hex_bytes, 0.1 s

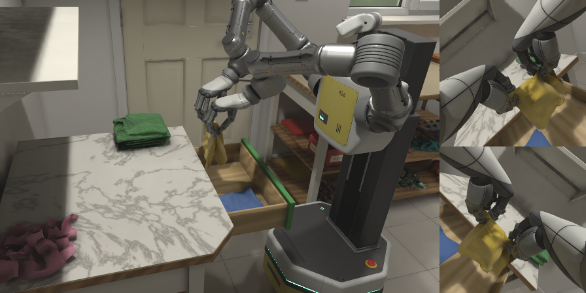R -11 547 1176, -17 98 -11, -82 -20 -54, 0, tips 18 47 132, 26 63 135, 7 63 135, -11 57 132. L 20 546 1086, -21 98 -1, 98 21 6, 0, tips 18 -47 132, 24 -63 135, 7 -63 135, -11 -59 132. Base. Camera 1457, 2 49 87, 100 -5 0

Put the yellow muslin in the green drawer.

7E27E985F79E7FA80FFFF8008008008008008008008008008008008008138108638567FF7F2FFF800800800800800800800800800800800800800800800
